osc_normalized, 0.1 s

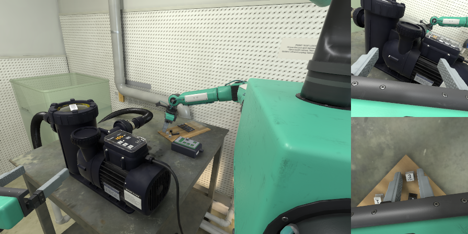R 531 -654 27, 28 10 -95, 34 -94 0, 28. L 579 65 241, 14 -99 -7, -98 -15 10, 110. Base. Camera 197 288 534, 25 -89 -39, -96 -29 5

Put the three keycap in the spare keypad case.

[0.002, 0.002, 0.002, 0.000, 0.000, 0.000, 0.82, 0.000, 0.000, 0.000, 0.000, 0.000, 0.000, -1.00, 0.000, 0.000, 0.000]
